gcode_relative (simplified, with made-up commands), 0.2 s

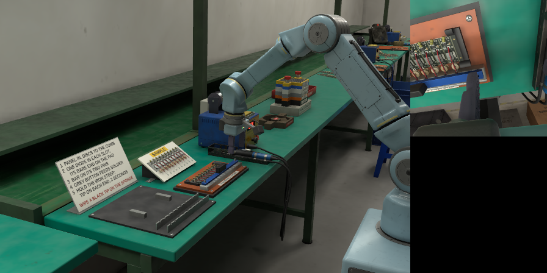R 608 -121 60, 5 -1 -100, 0 -100 1, 72. Base. Camera -7 1282 546, 43 -86 -28, -89 -45 1

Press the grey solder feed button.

G91 G1 X2.8 Y-24.0 Z-3.6 A0.3 B2.1 C0.0 S71.9
